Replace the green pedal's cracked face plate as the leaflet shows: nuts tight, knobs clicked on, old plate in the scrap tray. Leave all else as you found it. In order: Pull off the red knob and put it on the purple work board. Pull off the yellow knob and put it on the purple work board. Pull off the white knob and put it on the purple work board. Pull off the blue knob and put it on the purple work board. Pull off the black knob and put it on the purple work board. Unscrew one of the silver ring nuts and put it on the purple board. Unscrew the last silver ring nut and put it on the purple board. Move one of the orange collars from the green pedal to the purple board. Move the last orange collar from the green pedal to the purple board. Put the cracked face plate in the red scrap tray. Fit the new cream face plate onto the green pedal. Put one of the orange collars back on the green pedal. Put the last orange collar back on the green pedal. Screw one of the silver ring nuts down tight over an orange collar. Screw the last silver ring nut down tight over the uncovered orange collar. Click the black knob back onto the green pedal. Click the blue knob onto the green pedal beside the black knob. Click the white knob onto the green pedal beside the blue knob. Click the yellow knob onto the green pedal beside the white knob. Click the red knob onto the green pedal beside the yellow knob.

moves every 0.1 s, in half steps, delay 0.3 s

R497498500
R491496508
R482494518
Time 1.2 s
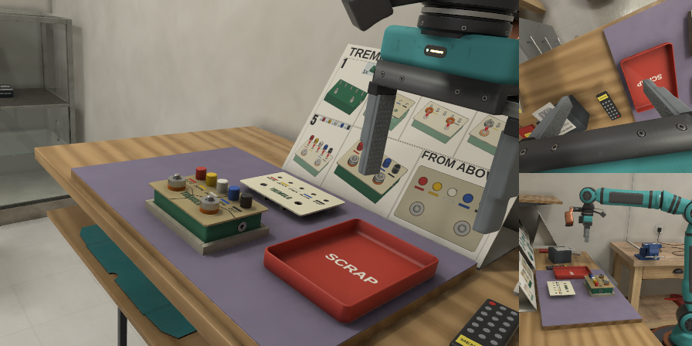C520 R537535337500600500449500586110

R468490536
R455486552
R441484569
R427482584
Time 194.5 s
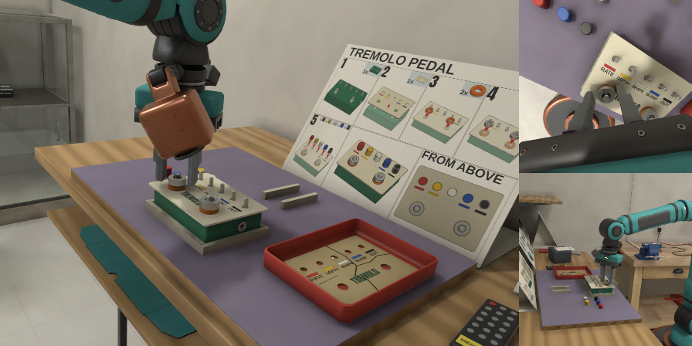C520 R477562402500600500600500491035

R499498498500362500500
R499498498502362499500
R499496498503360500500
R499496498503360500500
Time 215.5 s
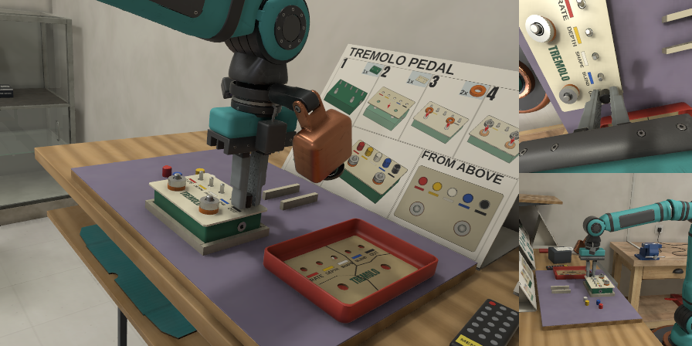C520 R502564390500600500578500563015

R499504498
R499496498
R499494498
hold
hold
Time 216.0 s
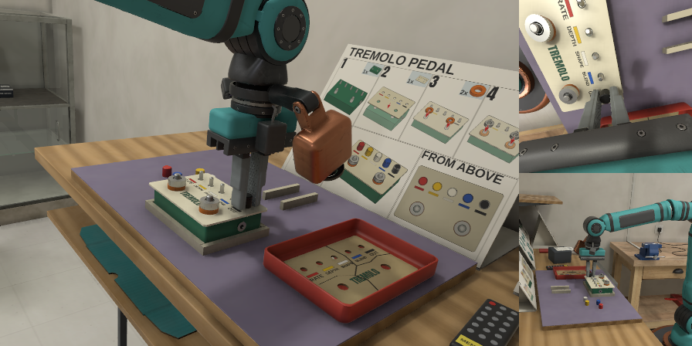C520 R502564390500600500578500563015

R499494498500500500513
hold
hold
hold
R499496498
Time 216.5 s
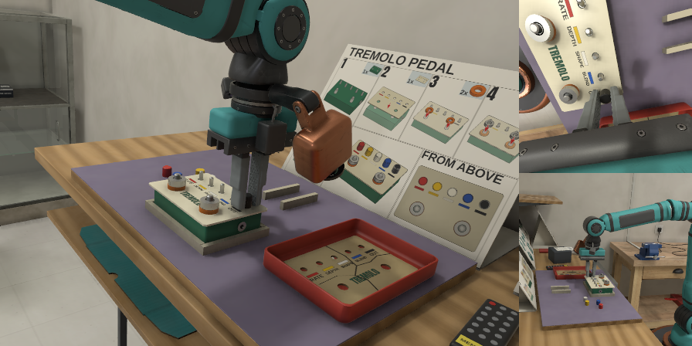C520 R502564390500600500578500563027

R499484498
R496472501
R483462517
R469462537
R451472566
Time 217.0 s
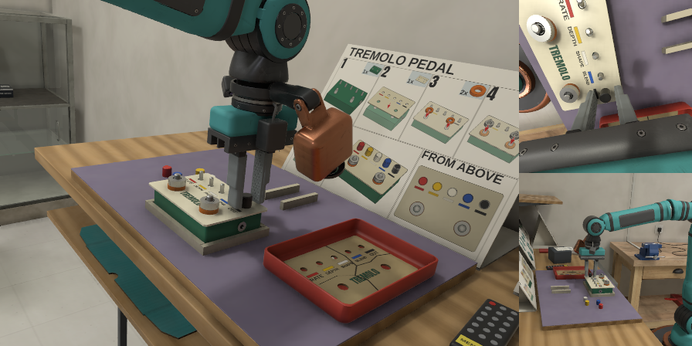C520 R502563391500600500578500563028

R437486586
R428498597
R426508601
R425516599
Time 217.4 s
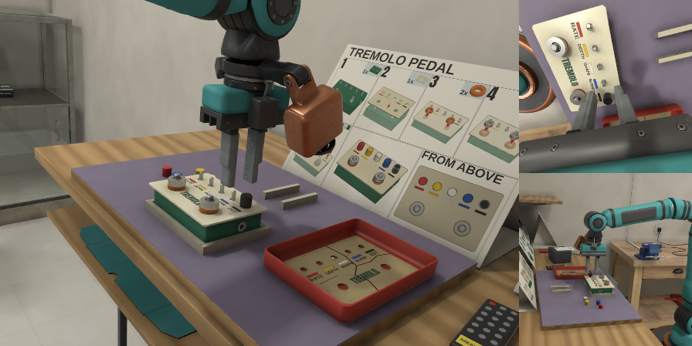C520 R498557396500600500578500563028

R425522599
R429528593
R437532583
R451536563
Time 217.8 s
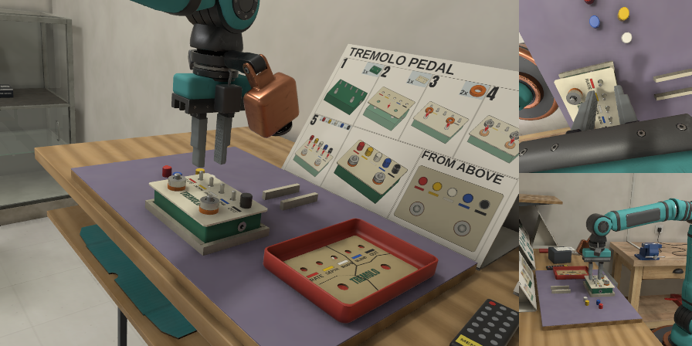C520 R486558414500600499578500563028

R466536543
R481530521
R492520509
hold
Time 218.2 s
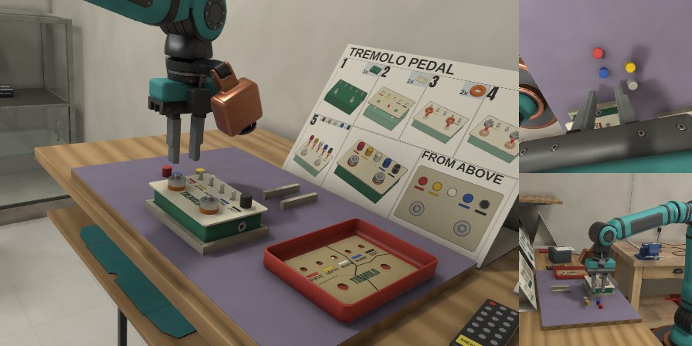C520 R475564429500600499578500563028

hold
R500500497
hold
hold
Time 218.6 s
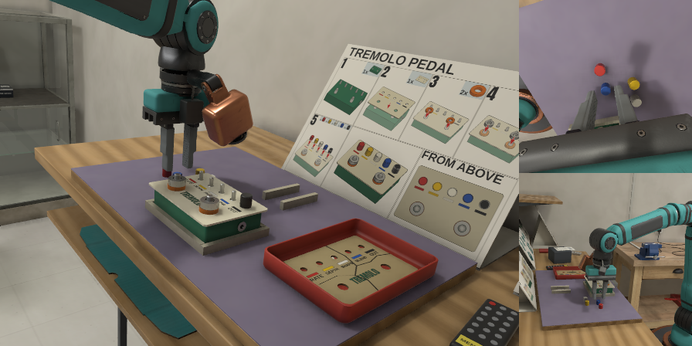C520 R473569432500600500578500563028

hold
hold
hold
R499496496
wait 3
R500504497
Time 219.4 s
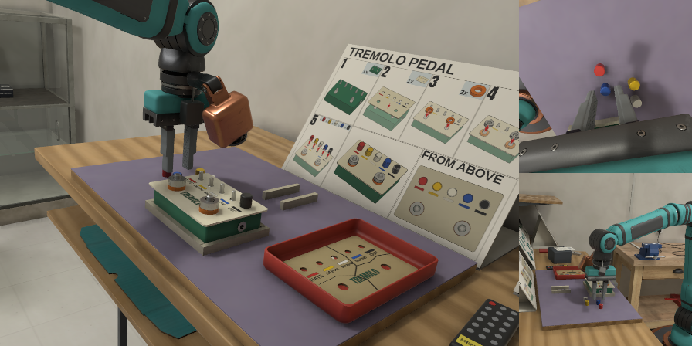C520 R473569432500600500578500563028

R500514497
R500522497
R499524498
R499518498
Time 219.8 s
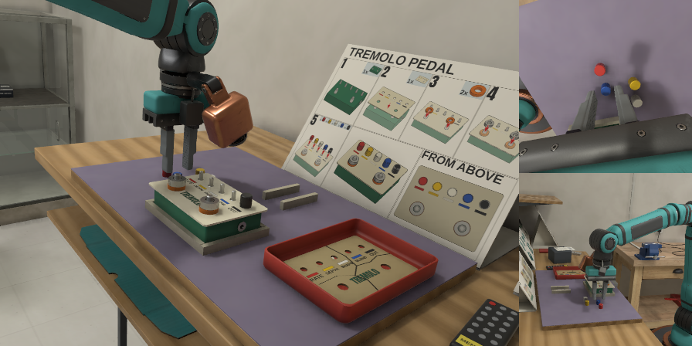C520 R473569432500600500578500563028

R499512498
hold
hold
hold
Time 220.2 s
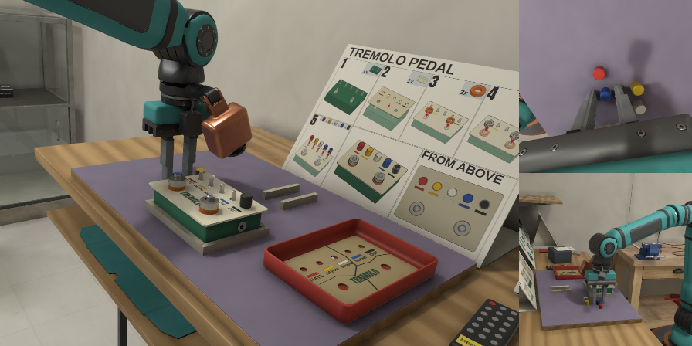C520 R473573432500600500578500563028

R500498497500500500472
hold
hold
hold
hold
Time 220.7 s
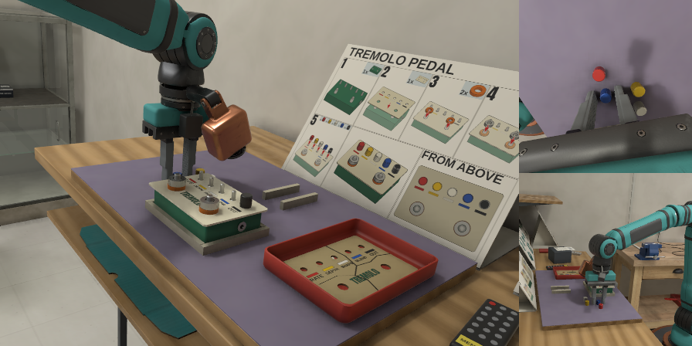C520 R473574432500600500578500563022

hold
R499486498
R499472496
R507458486
R516448473
R532444451
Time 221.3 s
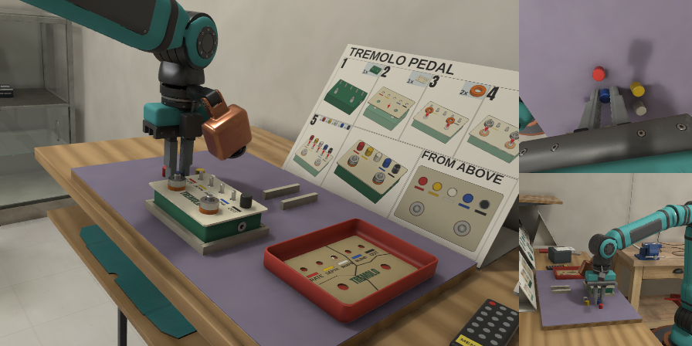C520 R473573432500600500578500563015

R545444432
R556450418
R560456411
R564462408
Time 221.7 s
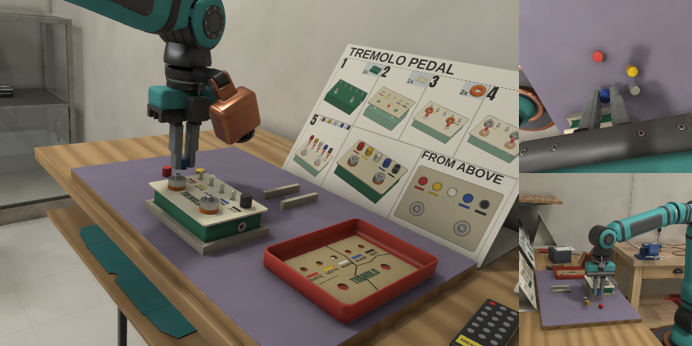C520 R476565427500600500578500563015

R565470407
R562478410
R557486416
R545500432
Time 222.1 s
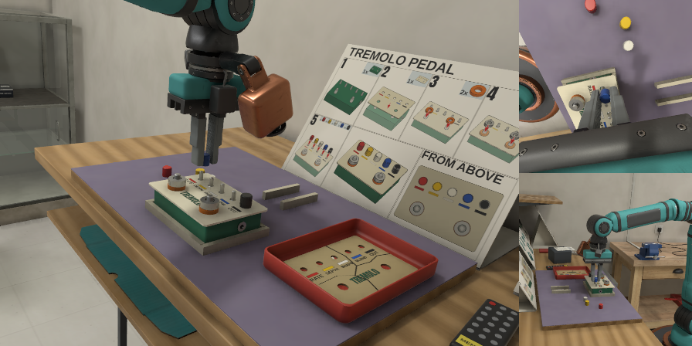C520 R487558412499600500578500563015

R533512450
R518518472
R507514486
R500508494
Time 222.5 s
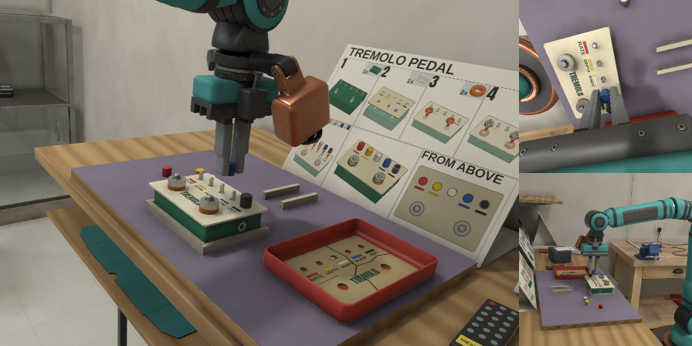C520 R496556398499600500578500563015

hold
R499500498
hold
hold
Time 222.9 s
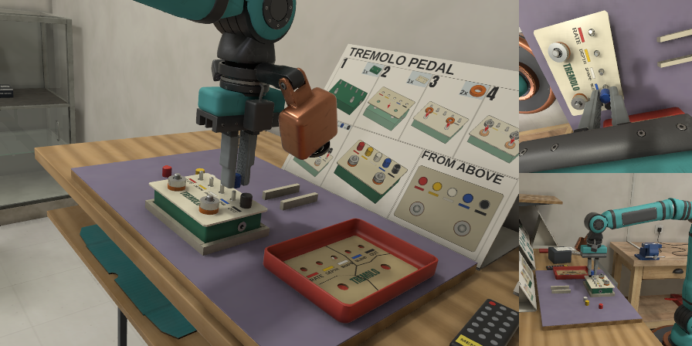C520 R498559396500600500578500563015

hold
hold
R497498500
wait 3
R499502498
R500508500
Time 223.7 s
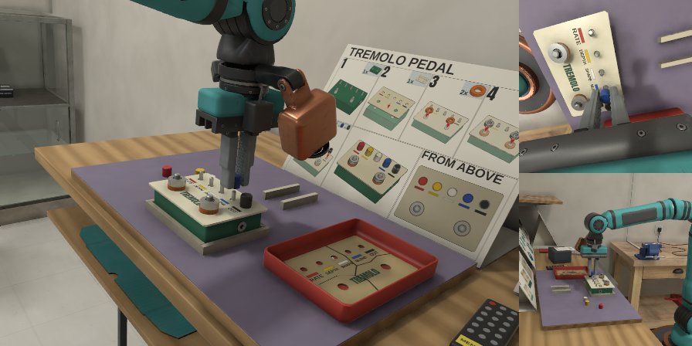C520 R498559396500600500578500563015

R500518500
R499524498
R499524498
R499520498502500499500
R499514498
